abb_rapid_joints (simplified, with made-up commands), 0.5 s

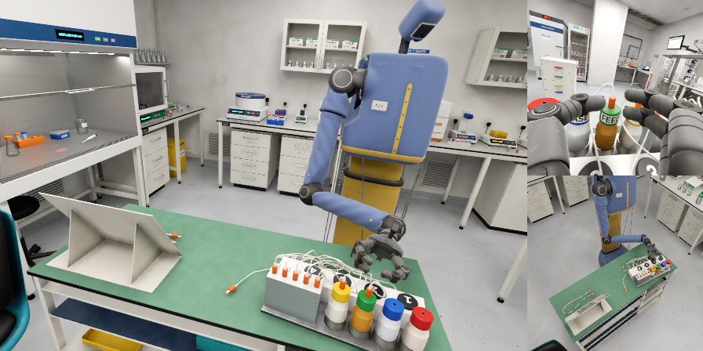R joints 21 8 -60 96 70 -24 81, 853 25 190, 98 -17 0, -17 -98 13, 26, tips 0 -25 158, 15 23 160, -15 23 160. Torso joints 927. Base. Camera 1560 -61 718, -86 -32 -38, -37 93 6
MoveAbsJ [21.2,7.7,-59.6,96.1,69.8,-24.2,80.6], v10, fine, tool0;
g_MoveTo 25.9;
Set_thumb [0.0,-25.5,158.4];
Set_index [15.2,23.0,160.2];
Set_middle [-15.2,22.8,160.0];
Set_torso [927.0];
Set_base [0.0,0.0,0.0];

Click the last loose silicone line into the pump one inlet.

MoveAbsJ [20.6,7.5,-59.6,96.7,70.3,-23.6,79.7], v20, fine, tool0;
g_MoveTo 24.2;
Set_thumb [0.0,-23.8,158.4];
Set_index [15.2,22.9,160.3];
Set_middle [-15.2,23.1,160.0];
